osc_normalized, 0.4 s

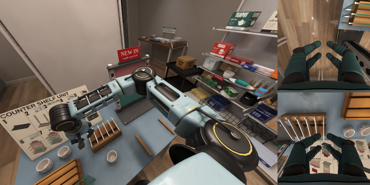R 468 17 915, 25 -1 -97, 6 100 0, 12, tips 19 -14 131, 19 14 131, -19 14 131, -19 -14 131. L 204 500 983, 0 0 -100, 0 -100 0, 12, tips 19 15 131, 19 -14 131, -19 -14 131, -19 14 131. Base. Head -40 40. Camera 117 -52 1385, 59 -49 -64, -64 -77 0

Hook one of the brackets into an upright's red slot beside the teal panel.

[0.177, -0.011, -0.326, 0.000, 0.000, 0.000, 0.78, 0.000, 0.000, 0.000, 0.000, 0.000, 0.000, 0.000, 0.000, 0.000, 0.000, 0.000, 0.000, 0.000, 0.000, 0.000, 0.000, 0.000, 0.000, 0.77, 0.000, 0.000, 0.000, 0.000, 0.000, 0.000, 0.000, 0.000, 0.000, 0.000, 0.000, 0.000, 0.000, 0.000, 0.000, 0.000, 0.000]
